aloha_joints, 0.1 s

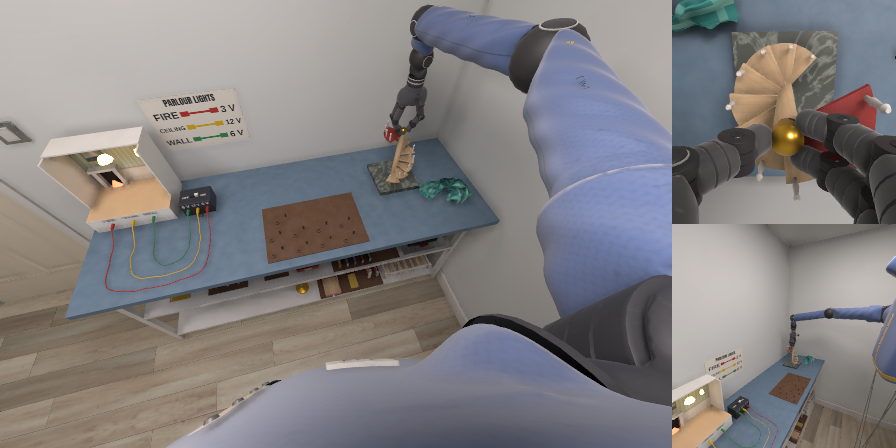R joints 89 36 -102 45 -79 8 15, 977 -531 283, 0 0 -100, 8 100 0, 14, tips 0 -20 176, 15 18 178, -15 17 178. Torso joints 930. Base. Head -14 54. Camera 131 -27 935, 56 -14 -82, -25 -97 0
[1.548, 0.631, -1.787, 0.788, -1.385, 0.141, 0.255, 0.09, 0.000, -0.020, 0.176, 0.015, 0.018, 0.178, -0.015, 0.017, 0.178, 0.930, 0.000, 0.000, 0.000, -0.251, 0.948]

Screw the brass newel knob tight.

[1.524, 0.635, -1.706, 0.779, -1.422, 0.082, 0.680, 0.00, 0.000, -0.011, 0.173, 0.015, 0.011, 0.175, -0.015, 0.011, 0.176, 0.928, 0.000, 0.000, 0.000, -0.251, 0.948]
